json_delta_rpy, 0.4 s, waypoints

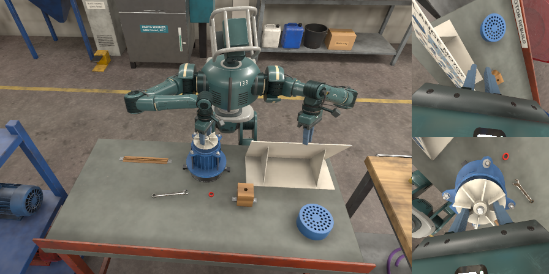R 325 -102 988, 0 0 -100, 92 -38 0, 54. L 416 311 1087, 26 6 -96, 76 -63 17, 19. Base. Camera 1198 -20 1839, -72 -7 -69, -8 100 -1

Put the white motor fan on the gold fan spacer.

{"right": {"position": {"x": 0.3, "y": -0.9, "z": -2.0}, "rotation": {"roll": 0.0, "pitch": -0.1, "yaw": 0.2}, "grip": 0.60}, "left": {"position": {"x": 0.2, "y": 0.0, "z": 0.0}}, "base": {"forward": 0.1, "left": 0.0, "turn_left": 0.0}}
